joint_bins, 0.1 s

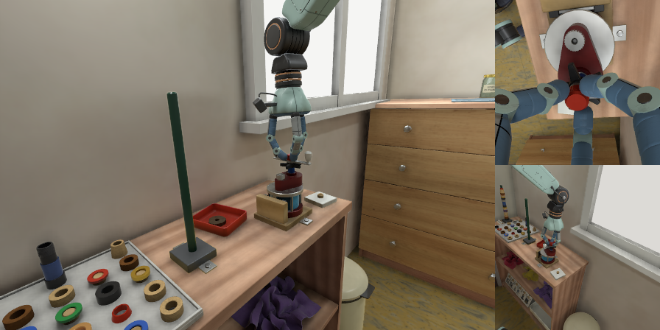R joints 30 24 95 9 57 25, 420 -233 146, -5 7 -100, 51 -86 -9, 17, tips 0 -17 146, 16 2 146, -11 13 146. Torso joints 194. Base. Camera 302 324 289, 37 -89 -28, -93 -37 -5

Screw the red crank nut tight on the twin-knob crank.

128 128 128 128 128 128 48 128 125 128 131 131 128 125 129 128 128 128 128 128
